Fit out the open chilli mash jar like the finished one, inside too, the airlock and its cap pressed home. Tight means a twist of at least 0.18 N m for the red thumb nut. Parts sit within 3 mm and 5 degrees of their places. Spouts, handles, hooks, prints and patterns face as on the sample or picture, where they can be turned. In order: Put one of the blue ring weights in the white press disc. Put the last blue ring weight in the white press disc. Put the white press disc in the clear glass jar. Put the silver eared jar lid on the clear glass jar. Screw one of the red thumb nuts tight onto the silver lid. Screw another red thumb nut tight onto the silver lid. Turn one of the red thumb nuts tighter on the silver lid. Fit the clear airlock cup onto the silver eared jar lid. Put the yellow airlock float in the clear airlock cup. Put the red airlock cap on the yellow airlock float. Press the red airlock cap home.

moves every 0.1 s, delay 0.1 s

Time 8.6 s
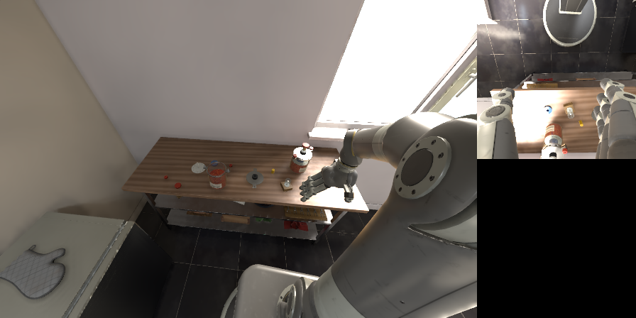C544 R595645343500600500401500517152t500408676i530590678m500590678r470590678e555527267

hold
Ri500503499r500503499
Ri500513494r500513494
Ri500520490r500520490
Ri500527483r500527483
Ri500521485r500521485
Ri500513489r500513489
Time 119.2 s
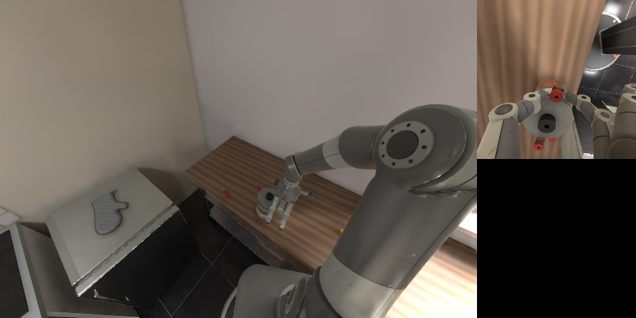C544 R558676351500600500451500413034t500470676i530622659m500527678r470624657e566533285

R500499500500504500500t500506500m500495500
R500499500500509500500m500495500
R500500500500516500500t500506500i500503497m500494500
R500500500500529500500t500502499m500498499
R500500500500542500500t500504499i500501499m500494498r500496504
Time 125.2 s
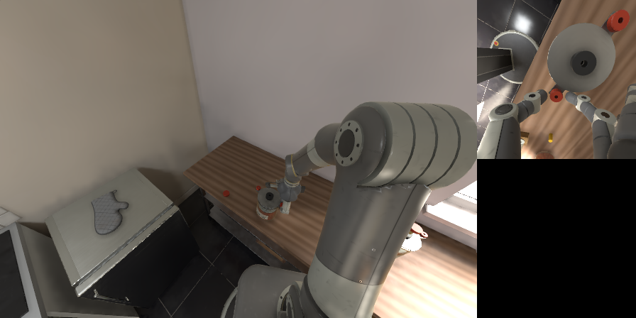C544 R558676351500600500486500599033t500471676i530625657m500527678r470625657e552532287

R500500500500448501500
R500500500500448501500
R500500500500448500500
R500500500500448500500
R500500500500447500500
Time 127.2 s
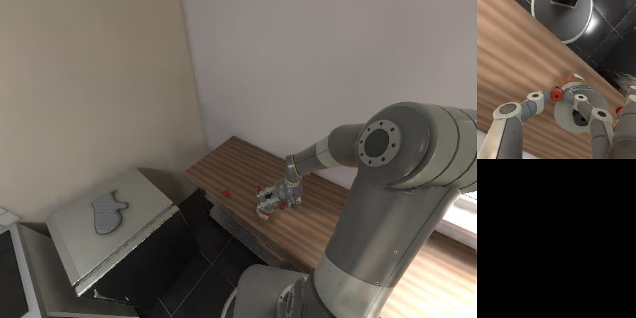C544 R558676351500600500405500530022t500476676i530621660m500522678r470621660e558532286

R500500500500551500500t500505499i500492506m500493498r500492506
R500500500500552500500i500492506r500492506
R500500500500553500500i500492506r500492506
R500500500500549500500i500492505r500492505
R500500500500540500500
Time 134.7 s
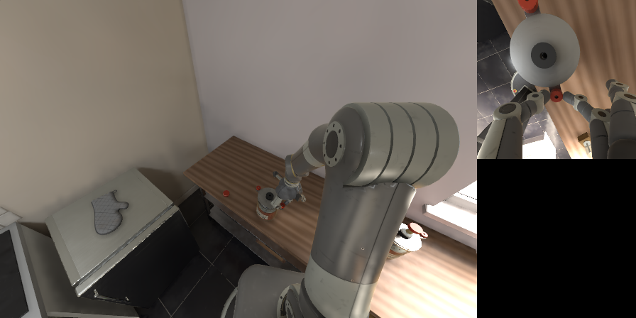C544 R558677351500600500584500554023t500476676i530599675m500522678r470608670e547532287

R500498499499460500500t500495500i500515491r500511492
R500499499499458500500i500514491r500512491
R500500500500463501500t500498500i500511492r500512491
R500500500500470501500i500510492r500508493
R500500500500483500500i500511491r500506494
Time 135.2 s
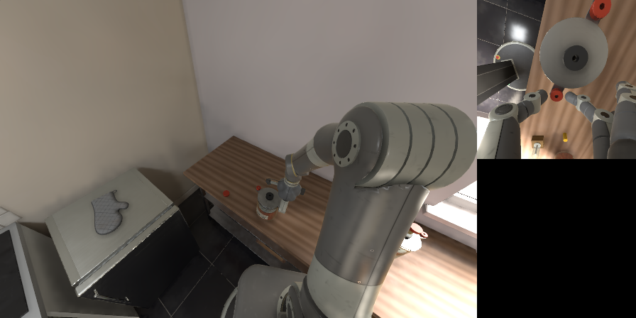C544 R558676351500600500527500596032t500471676i530615665m500527678r470619662e551532286

Rr500504496
hold
hold
R500500500500500500500
hold
R500500500500501500500t500508500m500492500
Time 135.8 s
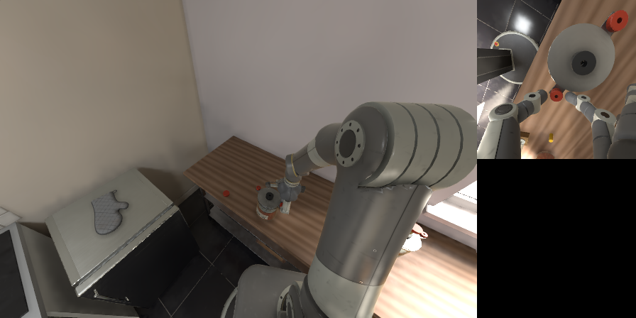C544 R558676351500600500518500598032t500471676i530624658m500527678r470624657e551532287

R500501499500503500500t500503499m500495499
R500501499500505500500t500512497i500496504m500482494r500497503
R500501500500506500500t500504500i500501499m500500501r500501500
R500500500500515500500t500501500i500501499m500497499
R500500500500529500500t500511496i500498501m500480492r500496503
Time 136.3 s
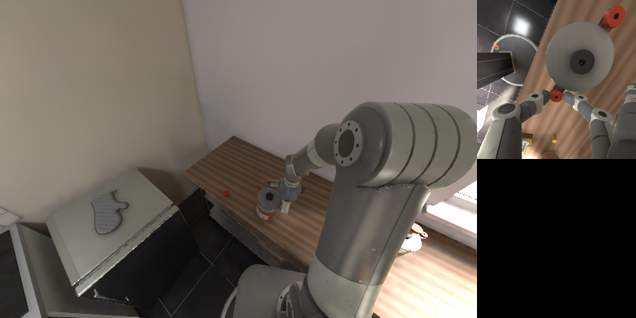C544 R558676351500600500532500595023t500476675i530624658m500522678r470625657e550532287

R501501500500536500500t500521491i500493506m500464482r500493506
R500500500500533500500t500526488i500492506m500459478r500493506
R500500499500522500500i500492506m500461479r500492506
R500500499500510500500t500527488i500492506m500461479r500492506
Ri500492505r500492506
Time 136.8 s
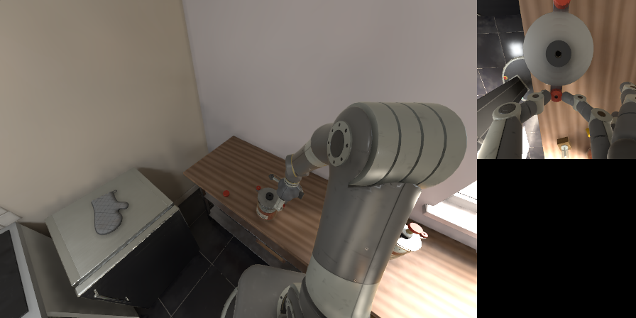C544 R558677350500600500572500569018t500478675i530613666m500519677r470614666e548532287

R500499501500501500500i500492505r500492505
Ri500492505r500492505
R501500501i500492505r500494504
Ri500492505r500494503
hold
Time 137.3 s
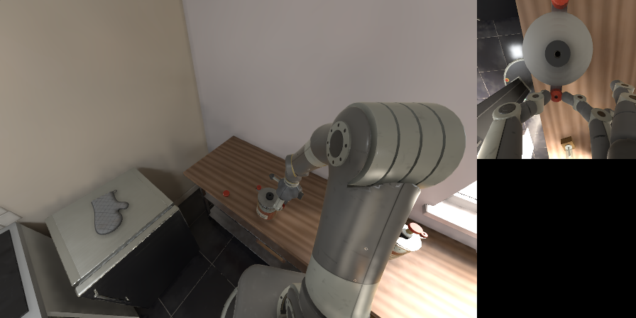C544 R558677350500600500573500569018t500478675i530601674m500519677r470603673e548532287

hold
R501500500500523500500r500496502
R501500500500542500500
R501500500500532500500
R501500500500513500500
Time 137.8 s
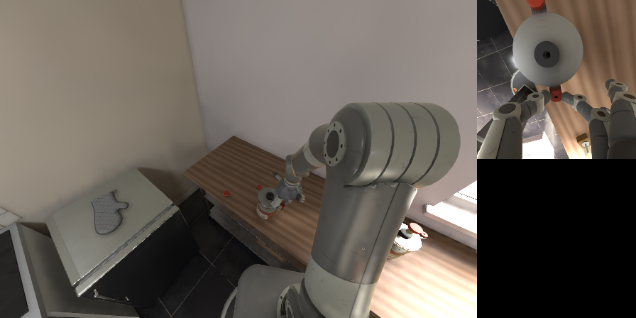C544 R558677350500600500594500535018t500478675i530598676m500519677r470597676e546532287

hold
hold
hold
hold
hold
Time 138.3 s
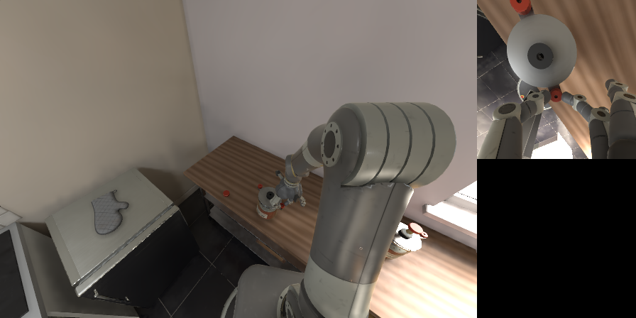C544 R558677350500600500594500533018t500478675i530598676m500519677r470597676e546532287

hold
R501500500500500500500 B500500500
hold
R501500500
hold
R500500500500500500500
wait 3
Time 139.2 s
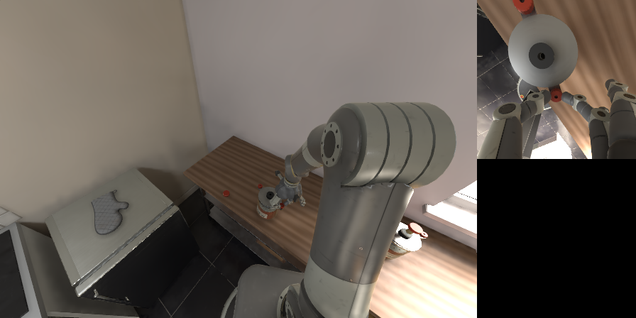C544 R557677350500600500594500534018t500478675i530598676m500519677r470597676e546532287

R502500500500499500500t500521491m500470486r500499500
R503500500500498500500t500507498m500489497
R502500500500496500500t500499500m500501500r500501500
R501499500500492500500t500498500m500502500r500501500
R500499500500480500500t500497500m500503500
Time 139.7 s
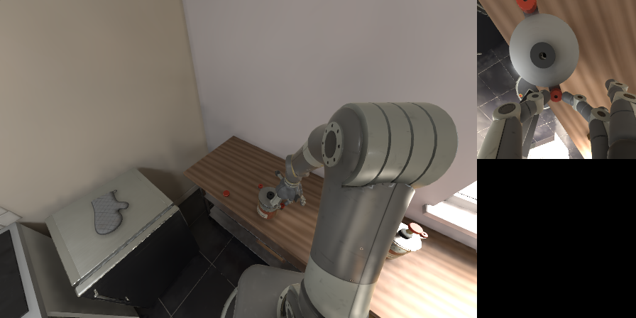C544 R558676350500600500591500541022t500475675i530598676m500521677r470597676e546532287

R498499500500467500500m500503500
R498499500500460500500t500498500
R499499500500458500500
R500499500500462500500i500502499r500502499
R500500500500470500500t500499500i500514492m500502500r500514492
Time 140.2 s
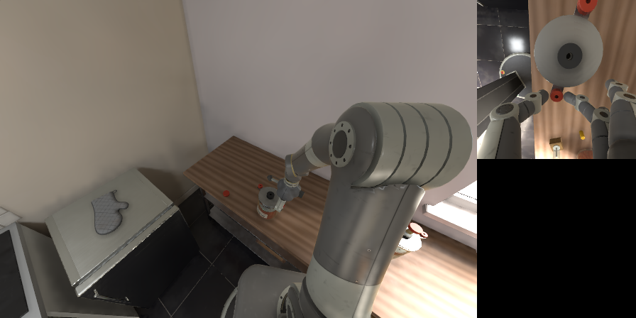C544 R557676350500600500547500588027t500473675i530598676m500524677r470597676e550532286

R500500500500483500500t500498500i500516490m500503500r500516490
R500500500i500514491r500516490
Ri500511492m500502501r500514489
Ri500510492r500511491
Rr500505496
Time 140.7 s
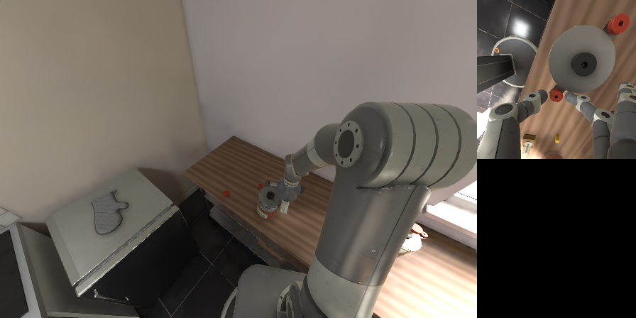C544 R557676351500600500527500596033t500471675i530619662m500527678r470618663e550532286

Ri500505495r500506494
Ri500504496r500505496
R500501499i500504496r500503497
Rr500502498
hold
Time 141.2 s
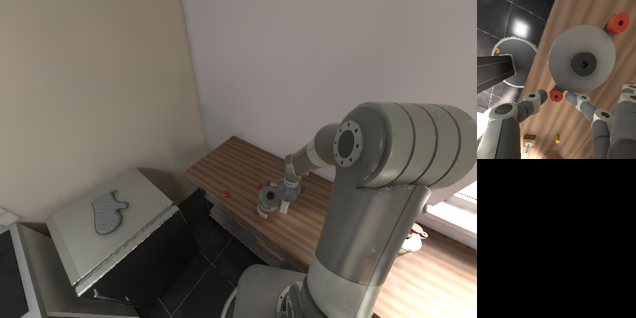C544 R557676350500600500528500596033t500471675i530621661m500527678r470624657e550532286

hold
R500501500500501500500t500507501i500504496m500491500
R500501500500503500500t500502500i500504497m500495499
R500501500500506500500t500512497i500501499m500482494r500496504
R500500500500510500500t500505500i500504497m500500499r500500501
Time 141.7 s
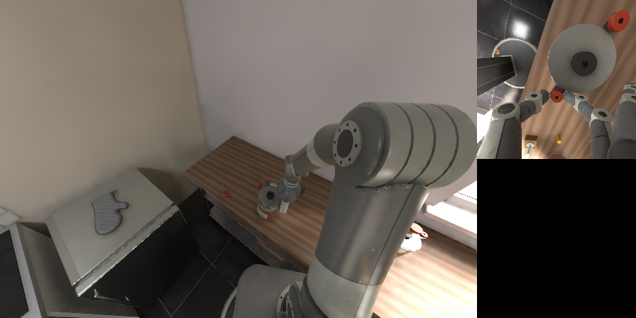C544 R557677350500600500532500595023t500476675i530622659m500522678r470624657e550532287

R500500499500522500500t500500501m500501501
R500500499500534500500t500508497i500499500m500484495r500499501
R500500500500535500500t500519492i500495504m500467485r500496504
R500500500500528500500t500526487i500492506m500458477r500492506
R500499499500516500500i500493505m500460478r500491507
